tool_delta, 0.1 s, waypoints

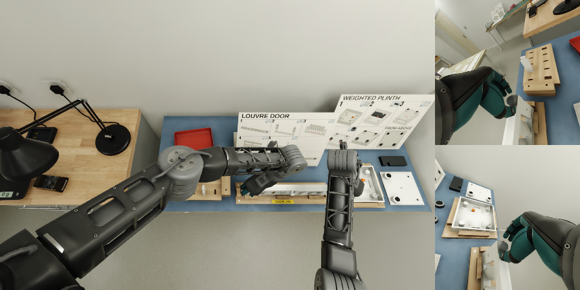R 481 752 141, 0 100 0, 85 0 -52, 32, tips 15 24 124, 24 71 126, 7 71 125, -10 40 66. L 133 752 143, 0 100 -1, 85 1 53, 32, tips 15 -23 124, 24 -70 125, 7 -71 125, -10 -40 66. Base. Head 16 67. Camera 1732, 0 92 39, 100 0 0

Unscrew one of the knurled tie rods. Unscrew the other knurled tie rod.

R499499509500499503499t500500499r500500499 L500500509499501504499t500501500i500501500m500500500r500500500 B500500500
